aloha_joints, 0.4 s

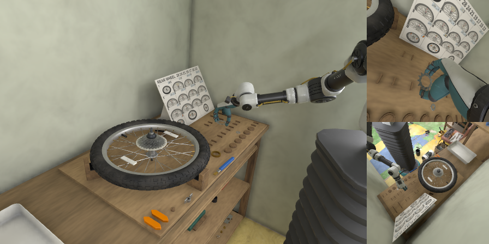R joints -10 55 80 28 -46 51, 373 -638 875, 1 1 -100, 72 -70 0, 50, tips 15 14 124, 24 79 125, 6 79 125, -10 42 56, -22 42 51. Torso joints 444. Base. Camera 497 593 1477, 6 -89 -45, -100 -8 4
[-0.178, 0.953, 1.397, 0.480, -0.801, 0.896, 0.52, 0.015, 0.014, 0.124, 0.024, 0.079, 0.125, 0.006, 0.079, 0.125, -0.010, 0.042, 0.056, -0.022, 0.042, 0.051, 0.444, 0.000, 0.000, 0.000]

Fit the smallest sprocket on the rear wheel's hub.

[0.073, 0.785, 1.439, 0.363, -1.020, 0.738, 0.37, 0.015, 0.023, 0.123, 0.023, 0.075, 0.125, 0.006, 0.075, 0.125, -0.010, 0.042, 0.056, -0.021, 0.041, 0.052, 0.444, 0.000, 0.000, 0.000]
